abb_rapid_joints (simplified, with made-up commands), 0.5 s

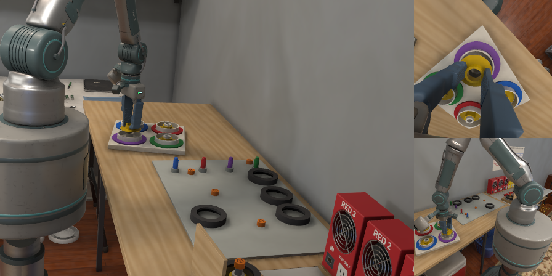R joints -49 40 119 2 21 24, 337 375 73, 0 -1 -100, -40 92 -1, 34. Torso joints 269. Base. Camera 40 -1373 676, 30 89 -33, 95 -28 11
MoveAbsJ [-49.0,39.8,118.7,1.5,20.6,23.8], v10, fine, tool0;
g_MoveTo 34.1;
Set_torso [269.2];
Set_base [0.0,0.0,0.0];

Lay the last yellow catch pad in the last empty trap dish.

MoveAbsJ [-49.0,40.8,118.7,2.7,19.2,23.3], v20, fine, tool0;
g_MoveTo 24.6;
